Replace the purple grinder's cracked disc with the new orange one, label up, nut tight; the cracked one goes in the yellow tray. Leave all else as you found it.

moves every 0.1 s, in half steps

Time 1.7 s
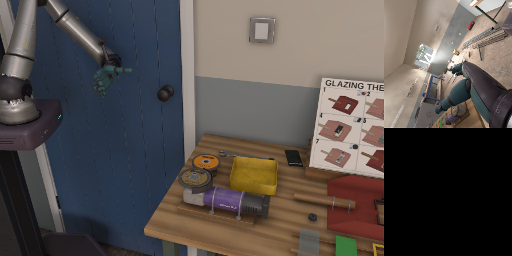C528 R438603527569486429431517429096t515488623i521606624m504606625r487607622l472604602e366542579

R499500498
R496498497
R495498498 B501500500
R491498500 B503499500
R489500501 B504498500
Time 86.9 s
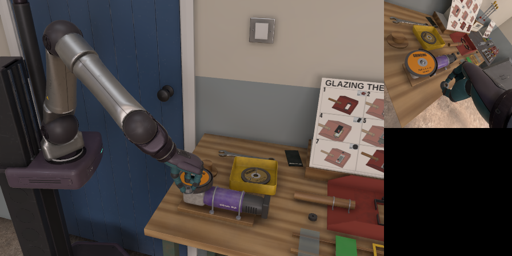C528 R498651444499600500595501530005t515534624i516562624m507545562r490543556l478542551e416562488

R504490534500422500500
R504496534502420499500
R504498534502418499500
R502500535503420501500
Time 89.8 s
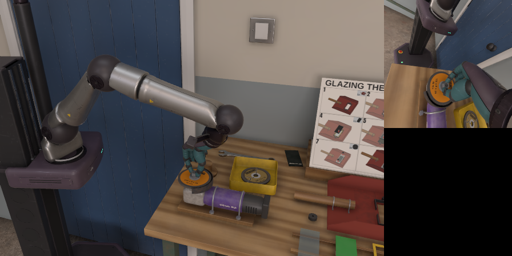C528 R502656469500600500433500574005t514534624i516562624m507545562r490543556l478542551e444582478

hold
R496498500500518500500t502507498
R496496500500538500500
R496496500500564500500
R496496500500582500500
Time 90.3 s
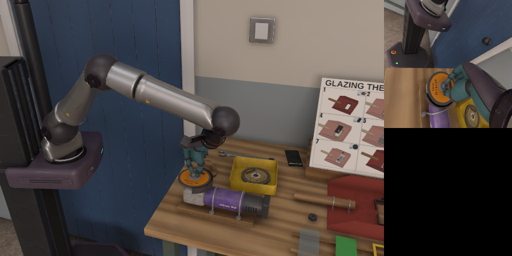C528 R502656469500600500446500584005t514534624i516562624m507545562r490543556l478542551e441581477

R496498500500606500500
R494498501500622500500
R494498501499634498500
R494496501499640498500
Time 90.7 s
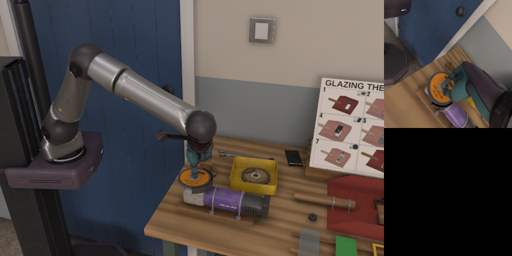C528 R502656469499600500507501600005t513534623i516562624m507545562r490543556l478542551e431572478

R494496501499642498500t504507498i500496499e418432567
R494498501501642497500
R495498503501642497500
R495498503501640497500
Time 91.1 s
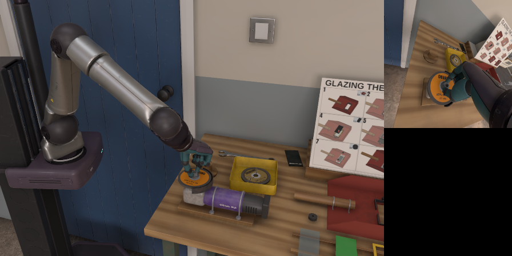C528 R502656469499600500576501565005t514534623i515563624m507545562r490543556l478542551e418562490

R496498502499628498500
R496498502499616498500
R496498502499604498500
R496498502499592498500t503505499i501493498
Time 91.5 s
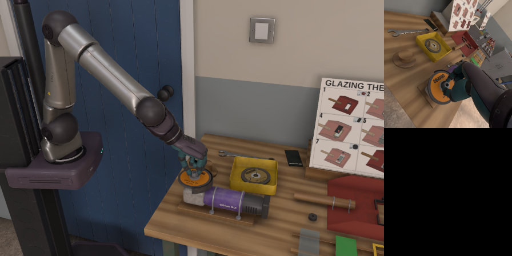C528 R501656469499600501600501501004t515535623i515564625m507545562r490543556l478542551e410557502

R496498502499582498500
R498498501499576498500
R499498503499572498500t502503499i501493498
R499498503499572498500
